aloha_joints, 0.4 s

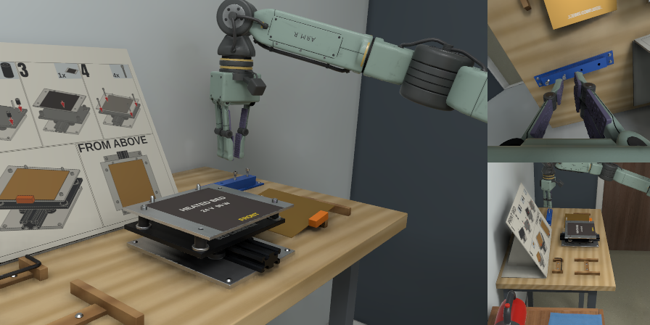R joints -16 104 -84 46 -84 103 -136, 738 430 85, 0 0 -100, -34 94 0, 19. Torso joints 585. Base. Camera -159 628 259, 95 -24 -21, -23 -97 5
[-0.286, 1.812, -1.474, 0.800, -1.461, 1.803, -2.373, 0.15, 0.585, 0.000, 0.000, 0.000]

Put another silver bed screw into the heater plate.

[-0.286, 1.799, -1.486, 0.777, -1.475, 1.792, -2.443, 0.15, 0.585, 0.000, 0.000, 0.000]
